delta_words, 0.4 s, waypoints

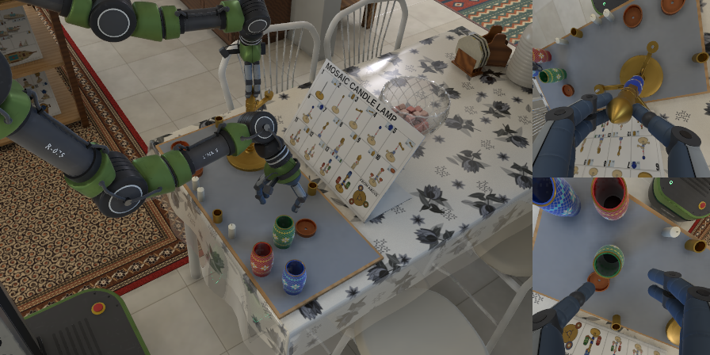R 68 975 854, -1 100 0, -92 -1 40, 67, tips 0 -42 146, 12 42 147, -12 42 147. L -14 864 1175, 3 96 -28, -17 29 94, 22, tips 0 20 145, 12 -19 147, -12 -19 146. Base. Camera 1892, 2 72 69, 100 -3 0

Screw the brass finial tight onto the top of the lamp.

R near 1 open 1t500500500i500500500m500501500 L right 3 up 1 near 1 cw 57 tipright 1 close 15t500487495i500510497m500509497 B500500500
